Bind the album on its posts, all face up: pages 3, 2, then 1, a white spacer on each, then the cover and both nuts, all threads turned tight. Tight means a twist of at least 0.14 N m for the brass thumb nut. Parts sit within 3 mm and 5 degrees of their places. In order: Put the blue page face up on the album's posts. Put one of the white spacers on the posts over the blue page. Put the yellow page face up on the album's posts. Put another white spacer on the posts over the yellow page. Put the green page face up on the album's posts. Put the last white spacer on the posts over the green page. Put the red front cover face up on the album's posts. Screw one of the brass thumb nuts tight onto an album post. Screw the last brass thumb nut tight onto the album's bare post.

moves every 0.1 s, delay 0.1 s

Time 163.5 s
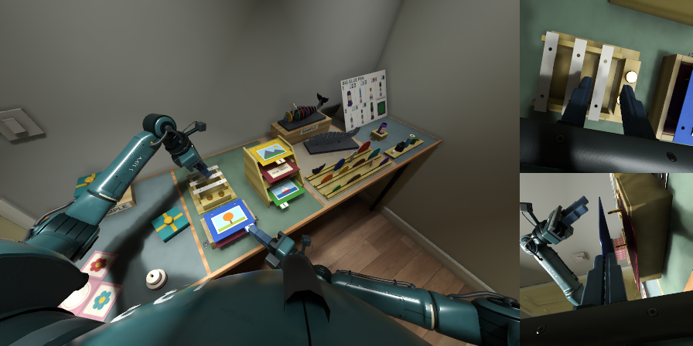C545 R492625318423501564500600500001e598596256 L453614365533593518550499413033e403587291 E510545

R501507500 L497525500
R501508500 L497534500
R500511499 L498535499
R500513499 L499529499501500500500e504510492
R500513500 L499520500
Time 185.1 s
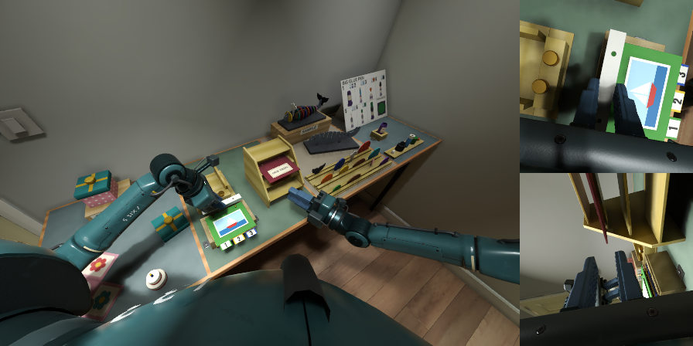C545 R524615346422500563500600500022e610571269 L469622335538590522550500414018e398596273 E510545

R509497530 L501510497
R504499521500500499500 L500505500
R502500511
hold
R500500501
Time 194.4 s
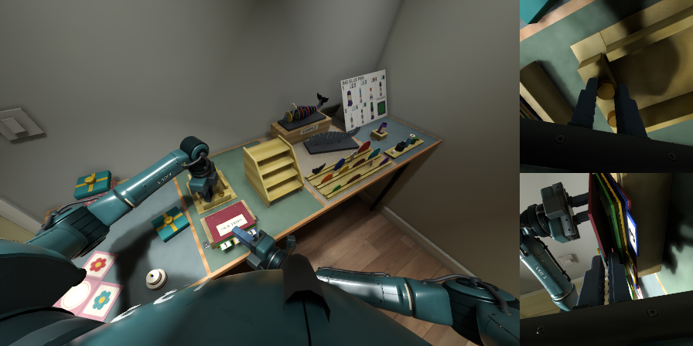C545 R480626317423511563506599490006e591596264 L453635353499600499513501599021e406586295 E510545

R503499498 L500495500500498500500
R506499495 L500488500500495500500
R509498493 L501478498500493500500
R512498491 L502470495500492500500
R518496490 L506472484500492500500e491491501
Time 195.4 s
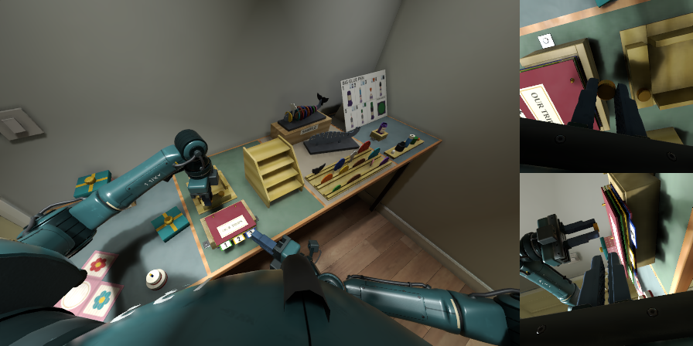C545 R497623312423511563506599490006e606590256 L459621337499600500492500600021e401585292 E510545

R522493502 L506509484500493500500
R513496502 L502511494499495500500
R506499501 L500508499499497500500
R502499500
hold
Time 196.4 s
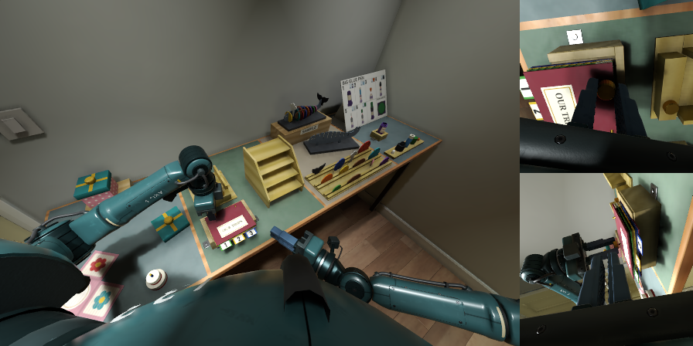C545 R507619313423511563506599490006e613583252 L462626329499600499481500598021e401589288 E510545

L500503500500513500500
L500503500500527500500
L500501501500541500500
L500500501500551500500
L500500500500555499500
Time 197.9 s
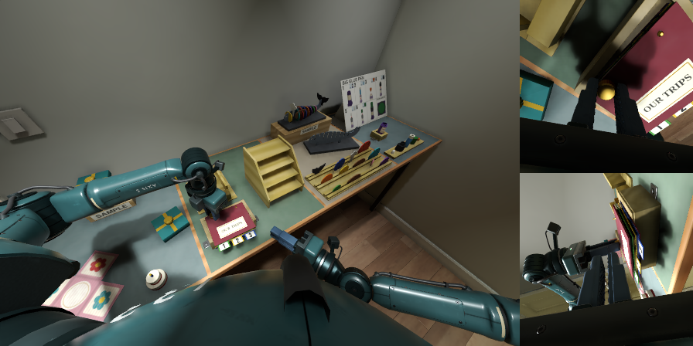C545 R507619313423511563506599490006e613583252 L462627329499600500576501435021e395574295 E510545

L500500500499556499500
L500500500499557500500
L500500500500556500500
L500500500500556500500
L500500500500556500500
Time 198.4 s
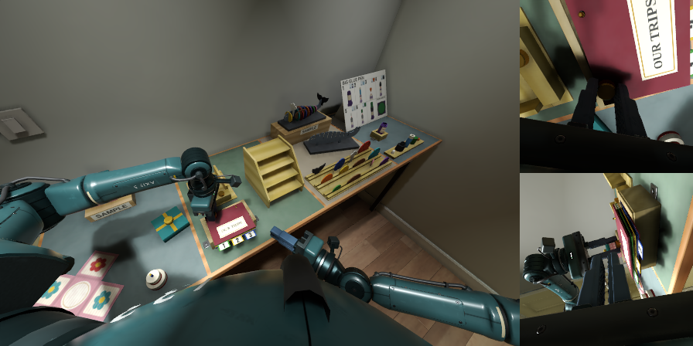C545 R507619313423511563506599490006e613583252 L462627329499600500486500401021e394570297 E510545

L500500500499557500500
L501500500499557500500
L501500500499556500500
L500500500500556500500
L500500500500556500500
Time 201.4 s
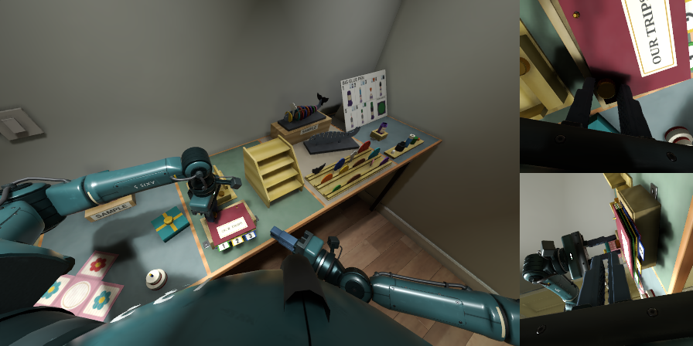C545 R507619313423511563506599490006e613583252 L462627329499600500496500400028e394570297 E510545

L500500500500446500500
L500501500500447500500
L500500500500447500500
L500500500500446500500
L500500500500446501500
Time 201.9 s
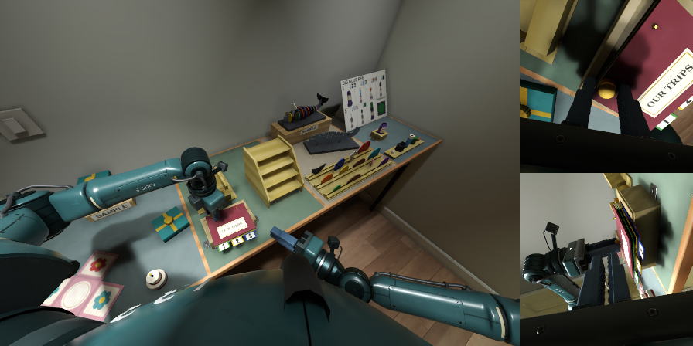C545 R507619313423511563506599490006e613583252 L462627329500600499580500440028e395574295 E510545

L500500500500446501500
L500500500500446500500
L499500500500446500500
L500500500500446501500
L500500499500446501500
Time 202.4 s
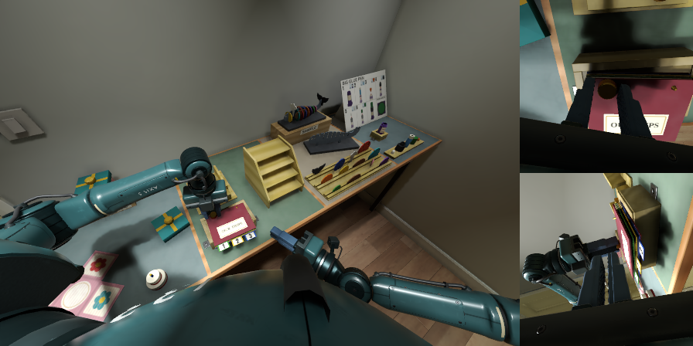C545 R507619313423511563506599490006e613583252 L462627329499600499595501533028e396579293 E510545

L500500500501446500500
L499500500501446500500
L500500500500446500500
L500500500500446501500
L500500500500447501500
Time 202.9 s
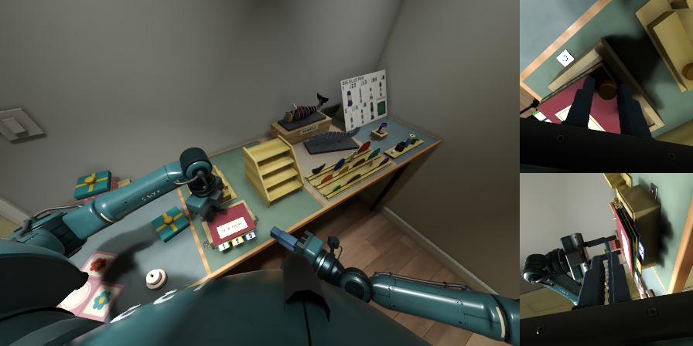C545 R507619313423511563506599490006e613583252 L462627329500600500526500597028e399585290 E510545

L500501500500455500500
L500501500500465500500
L500500500500480500500
hold
hold
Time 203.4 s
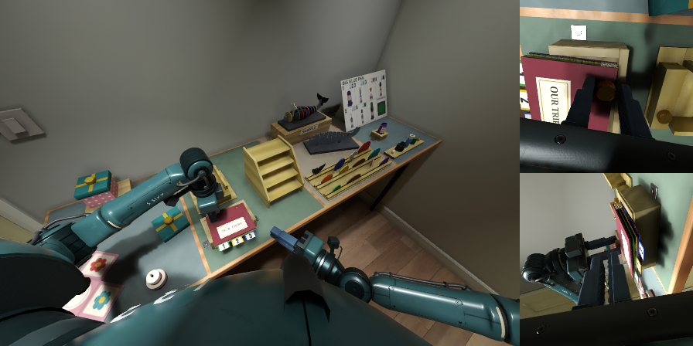C545 R507619313423511563506599490006e613583252 L462627329499600499465500594028e402590287 E510545

hold
L500500500500513500490
L500500500500528500500
L500500500500542500500
L500500500500551500500
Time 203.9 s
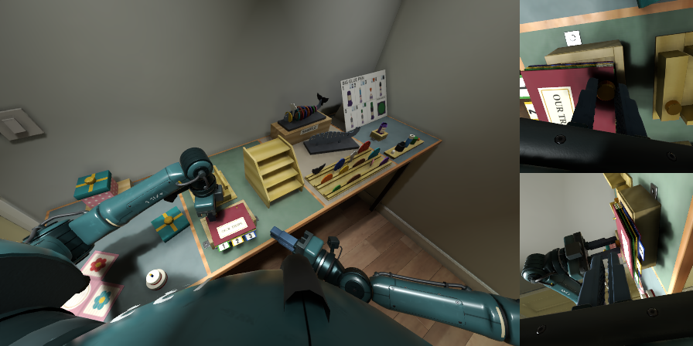C545 R507619313423511563506599490006e613583252 L462627329499600500491500600021e401589288 E510545

L500500500500555500500
L500500500499556500500
L500500500499556500500
L500500500500556499500
L500500500500556499500
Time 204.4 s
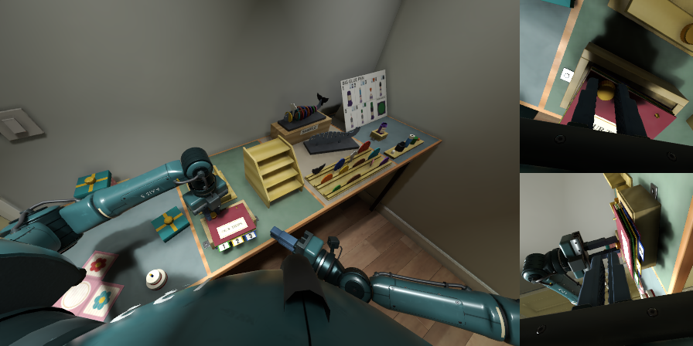C545 R507619313423511563506599490006e613583252 L462627329499600500578501562021e397582292 E510545

L500499500500556500500
L500499500500556500500
L500499500500556500500
L500499500500556500500
L501500500499556500500
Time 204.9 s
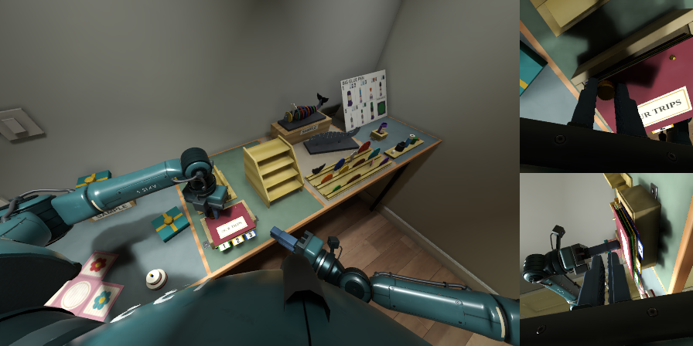C545 R507619313423511563506599490006e613583252 L462627329499600500594501467021e395576294 E510545

L501500500499556500500
L500499500500556499500
L500499500500556499500
L500500500500556500500
L500500500500556500500
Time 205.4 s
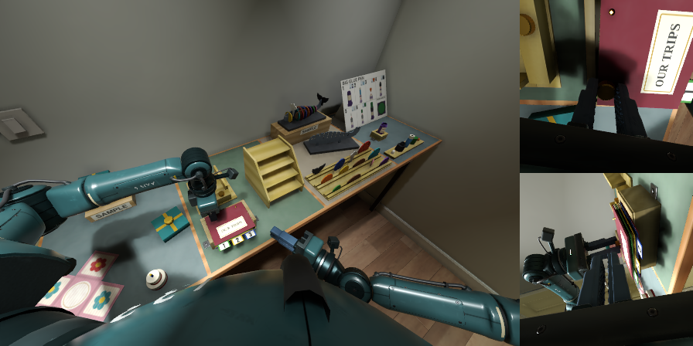C545 R507619313423511563506599490006e613583252 L462627329499600500522500403021e394571296 E510545

L500500500499556500500
L500499500499556500500
L500500500500556500500
L500500500500556499500
L500500500499556500500
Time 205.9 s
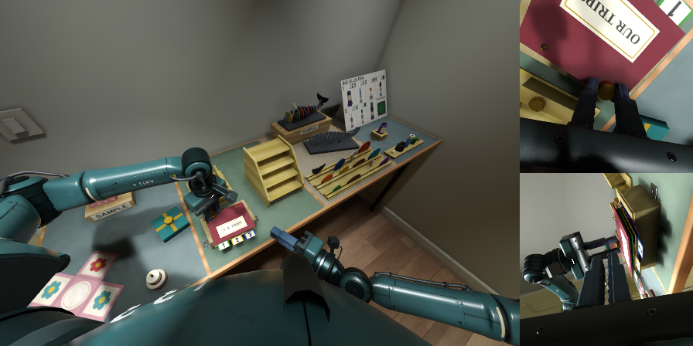C545 R507619313423511563506599490006e613583252 L462628329499600500430499429021e394567298 E510545

L500500500500556500500
L501499500500556500500
L500499500500556500500
L500500500500556500500
L500500500500556500500
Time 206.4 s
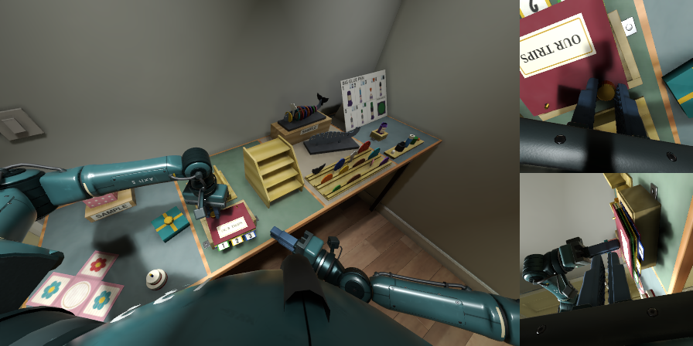C545 R507619313423511563506599490006e613583252 L462627329499600500402499522021e393564300 E510545

L500500500499555500500
L501499500499547500500
L501499500500536500500
L500499500500521500500
L500500500
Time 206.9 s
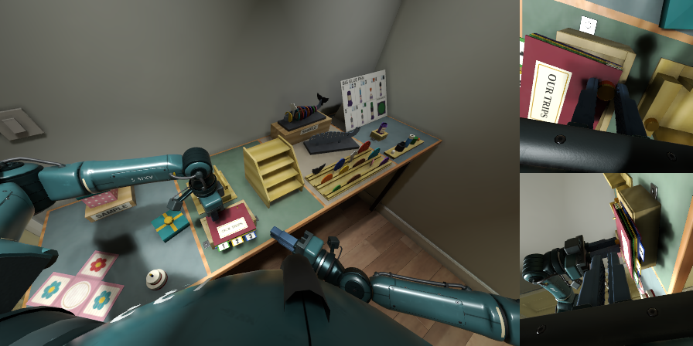C545 R507619313423511563506599490006e613583252 L462627329499600500449500586021e393561301 E510545

hold
hold
L500500500500487499507
L500500500500472500500
L500500500500458500500
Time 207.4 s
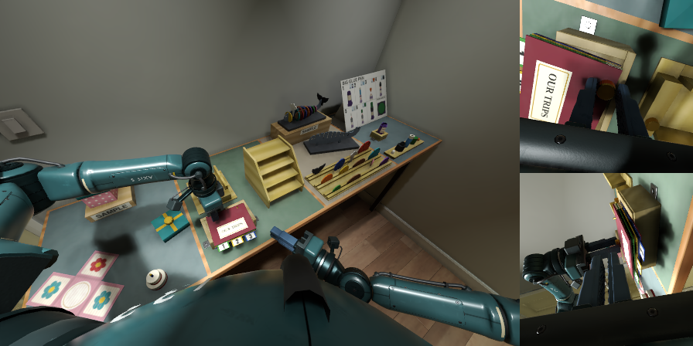C545 R507619313423511563506599490006e613583252 L462627329499600499441500581027e393561301 E510545

L500500500500449500500
L500500500500445500500
L500500500500444500500
L500500500500444500500
L500500500500444500500
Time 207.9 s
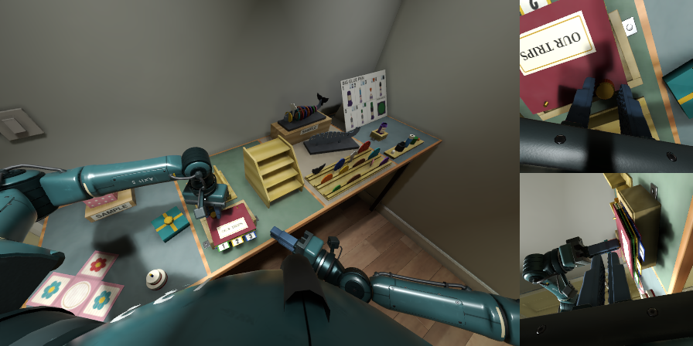C545 R507619313423511563506599490006e613583252 L462627329500600499400500501028e393564300 E510545

L500500500500444501500
L500500500500444501500
L500500500500444500500
L500501500500444500500
L500500500500444500500
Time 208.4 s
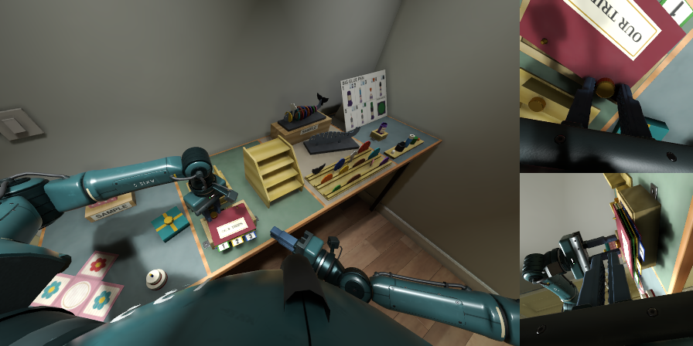C545 R507619313423511563506599490006e613583252 L462627329499600499446499416028e394568298 E510545

L500500501501444500500
L500500500500444501500e501505498
L500500500500444500500
L500500500500444500500
L500501500500444500500
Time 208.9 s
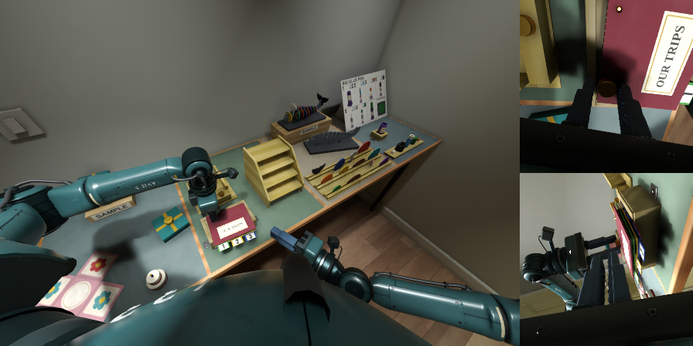C545 R507619313423511563506599490006e613583252 L462628329500600499542500409028e394572297 E510545

L500500500500444501500
L500500500500443501500
L500500500500444501500
L500500500501444500500
L500500500501444500500
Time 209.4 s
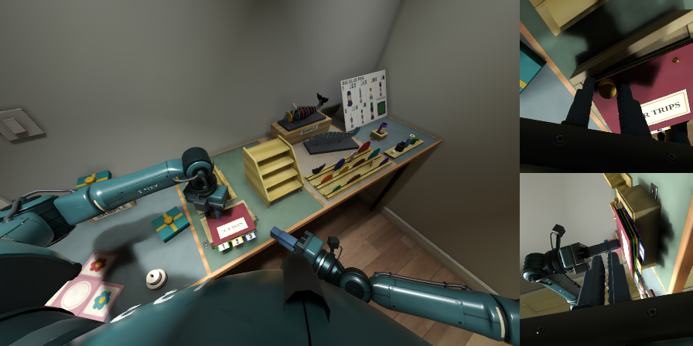C545 R507619313423511563506599490006e613583252 L462628329499600499599501487028e396576295 E510545

L500500500500444500500
L500500500500444500500
L500500500500444501500
L500500500500444501500
L500501500500444500500
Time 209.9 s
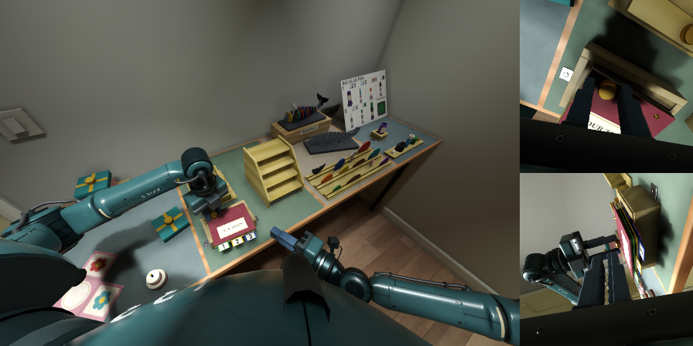C545 R507619313423511563506599490006e613583252 L462627329499600499563501577028e398582292 E510545

L500501500500444500500
L500500500500445500500
L500500500500453501500
L500500500500464501500
L500500500500480500500
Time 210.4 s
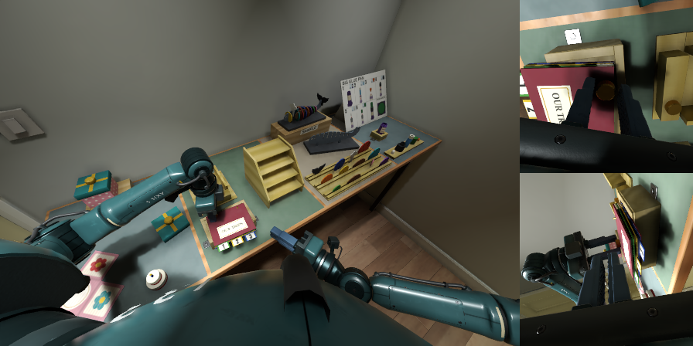C545 R507619313423511563506599490006e613583252 L462628329499600499476501597028e401589288 E510545

L500500500500493500500
L500500500
hold
L500500500500502500490
L500500500500513500500
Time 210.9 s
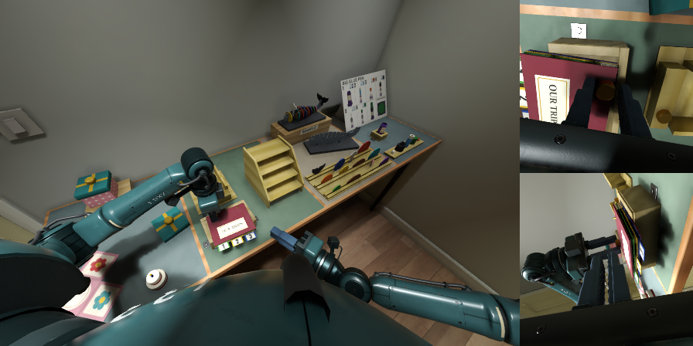C545 R507619313423511563506599490006e613583252 L462628329499600499465500594028e402590288 E510545

L500500500500527500500
L500500500500541500500
L500500500500550500500
L500500500500555499500
L500500500500556499500
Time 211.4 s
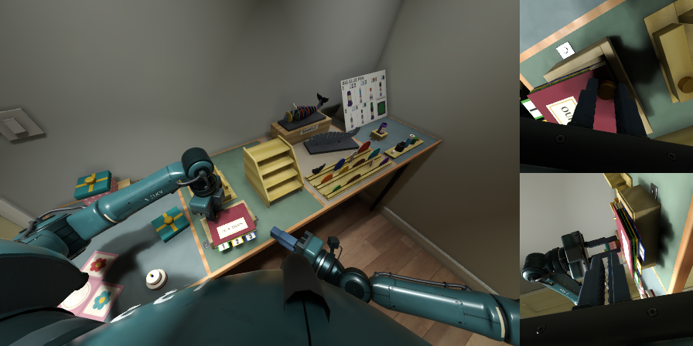C545 R507619313423511563506599490006e613583252 L462628329499600500528501596021e400586290 E510545

L500500500500556500500
L500500499500556500500
L501500500500556500500
L500500500500556500500
L500500500499556500500
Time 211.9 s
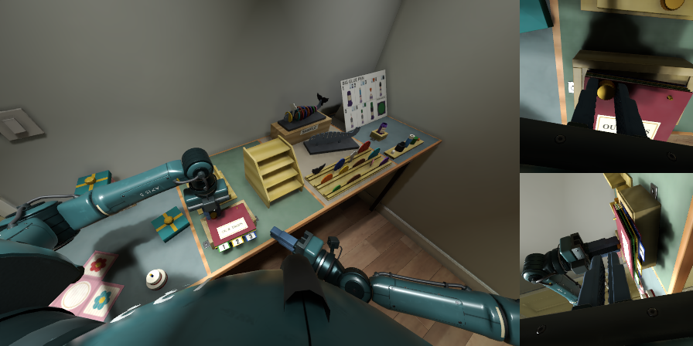C545 R507619313423511563506599490006e613583252 L462628329499600500596501527021e397579293 E510545

L500500500499556500500
L500500500500556500500
L500500500500556500500
L500500500500556499500
L500500500500556499500
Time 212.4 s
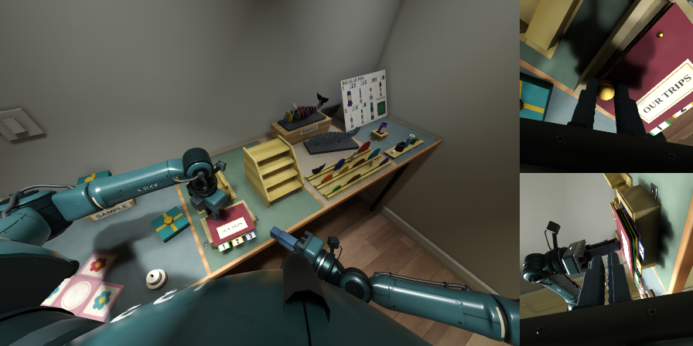C545 R507619313423511563506599490006e613583252 L462628329499600500574501433021e395574296 E510545

L500500500500556500500
L500500500500556500500
L500500501499556500500
L500499501499556500500
L500500500500556500500
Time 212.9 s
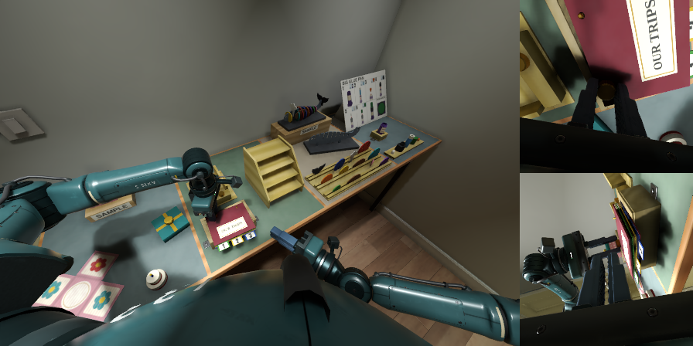C545 R507619313423511563506599490006e613583252 L462628329499600499483499401021e394570298 E510545

L500500500500556500500
L500500500500556500500
L500500500499556500500
L500500500499556500500
L500500500500556500500
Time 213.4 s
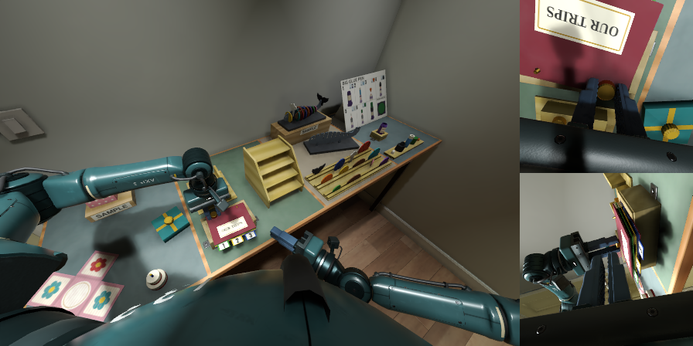C545 R507619313423511563506599490006e613583252 L462628329499600500408499461021e394566299 E510545

L500500500500556500500
L501500500500556500500
L501500500500556500500
L501499500500555500500
L501499500500547500500
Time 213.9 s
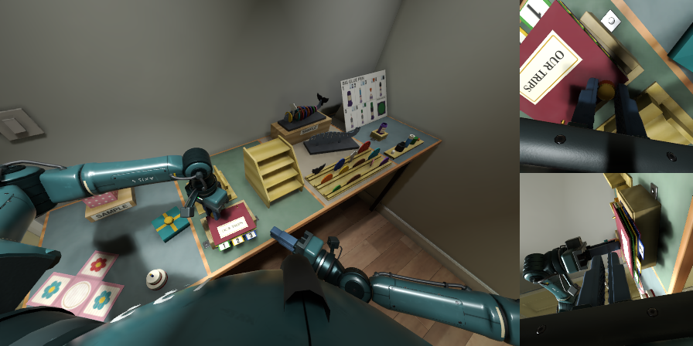C545 R507619313423511563506599490006e613583252 L462628329499600499418500557021e393563300 E510545

L501500501500537500500
L501500501500521499500
hold
hold
L502499500500500500500
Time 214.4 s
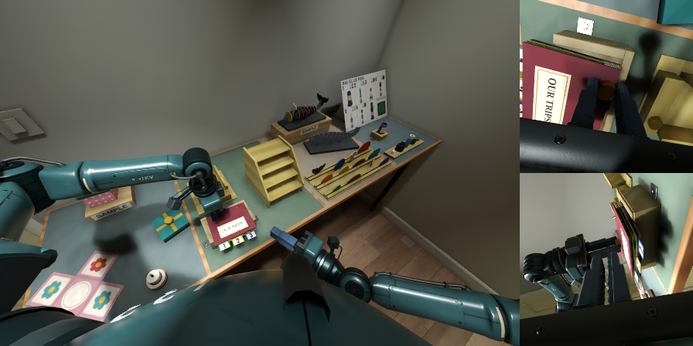C545 R507619313423511563506599490006e613583252 L462628329499600499450500587021e393561301 E510545

hold
hold
L501500501501486499507
L501500501501472499500
L501500501500458499500
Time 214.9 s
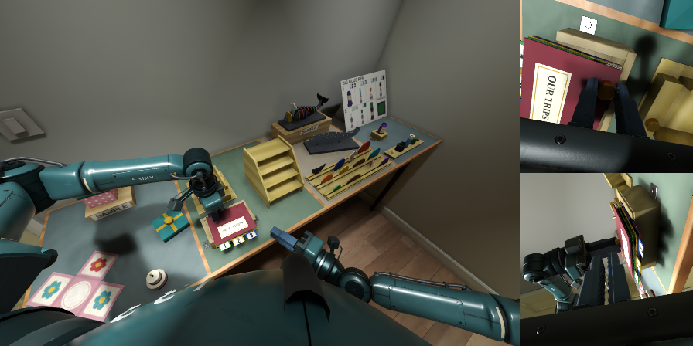C545 R507619313423511563506599490006e613583252 L462628329499600500441500580025e394561301 E510545

L500501500500449500500
L500500500500444500500
L500500499500444500500
L499500500500444500500
L500500500500444500500
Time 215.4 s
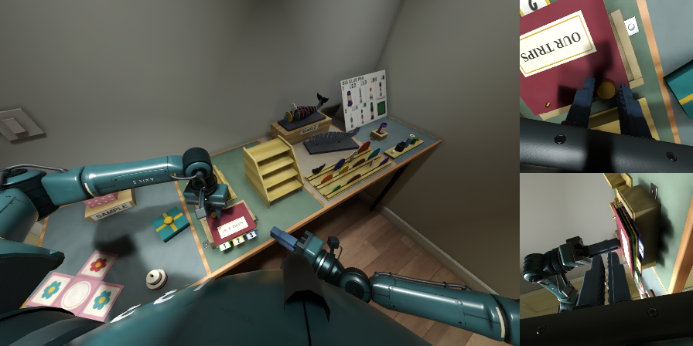C545 R507619313423511563506599490006e613583252 L462628329499600499400499501028e394564300 E510545

L500500500500443501500
L500500500500444501500
L500500500500444500500
L499500500500444500500
L500500500500444500500e500504498
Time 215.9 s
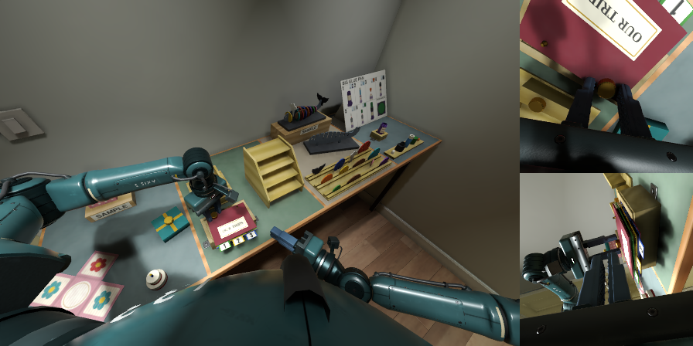C545 R507619313423511563506599490006e613583252 L462628329499600499446499416028e394568298 E510545

L500500500501444500500
L500500500501444500500
L500501500500444500500
L500500500500444500500
L500500500500444500500
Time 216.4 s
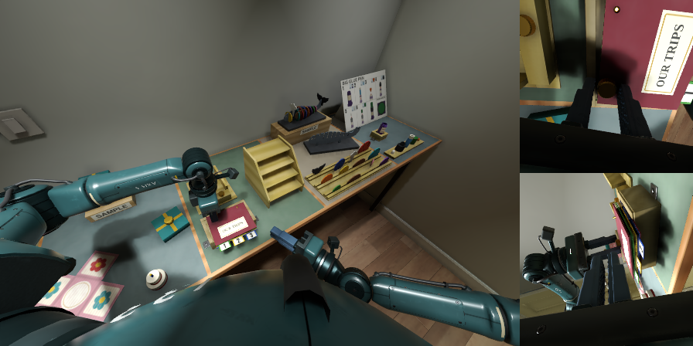C545 R507619313423511563506599490006e613583252 L462628329499600499543500410028e394571297 E510545

L500500500500444500500
L500501500500444501500
L500500500500444501500
L500500500500444500500
L499500500500444500500
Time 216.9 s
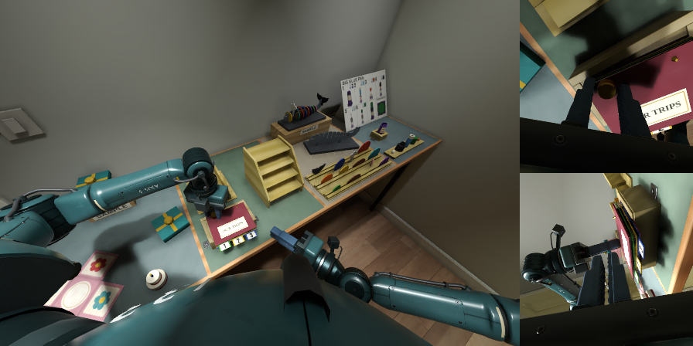C545 R507619313423511563506599490006e613583252 L462628329499600499599501488028e396576295 E510545

L499500500500444500500
L500500500500444501500
L500501499500444501500
L500501500500444501500
L500500500501444500500
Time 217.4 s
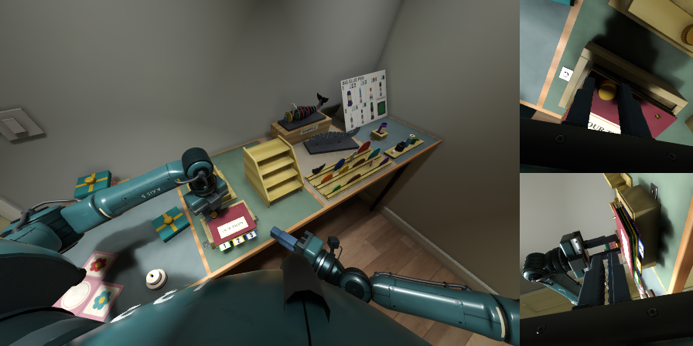C545 R507619313423511563506599490006e613583252 L462628329499600499563501578028e398582292 E510545

L500500500501444500500
L500500500500445500500
L500500500500453500500
L500500500500464501500
L500500500500480501500
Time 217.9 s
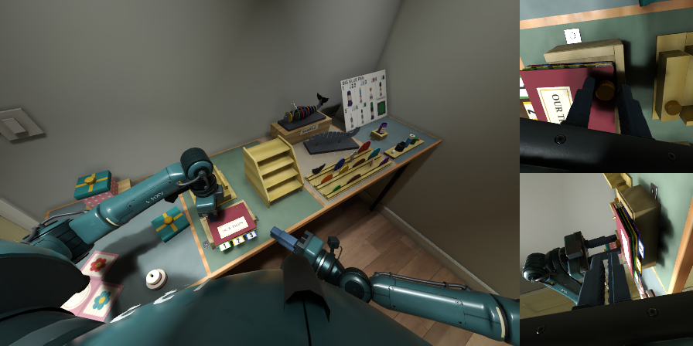C545 R507619313423511563506599490006e613583252 L462628329499600500476500597028e401588288 E510545

L500500500500492500500
hold
hold
L500500500500501500486
hold
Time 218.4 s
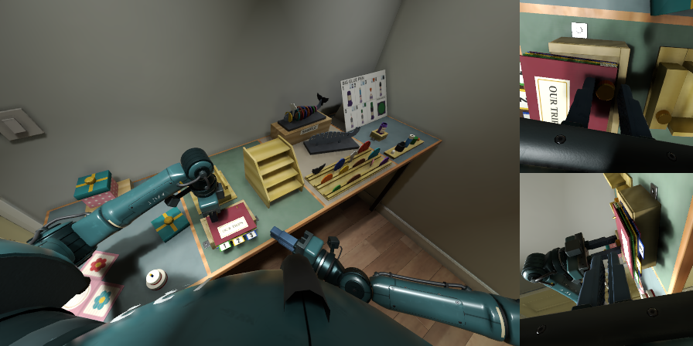C545 R507619313423511563506599490006e613583252 L462628329499600500464500593027e402590288 E510545

hold
hold
L500500500500502500500
L500500500500513500493
L500500500500527500504
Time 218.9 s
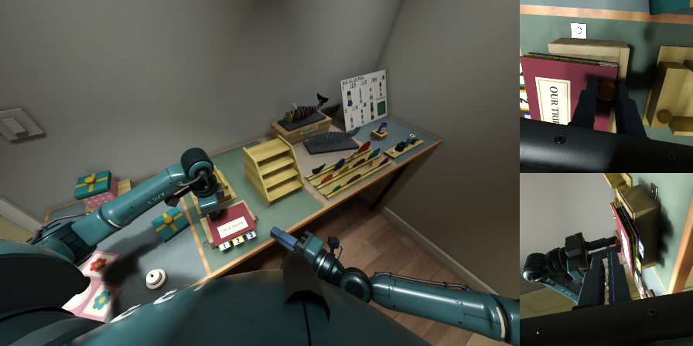C545 R507619313423511563506599490006e613583252 L462628329499600500467500594020e402590288 E510545

L500500500500541500500
L500500500500550500500
L500500500500555500500
L500500500499556500500
L500500500499556500500
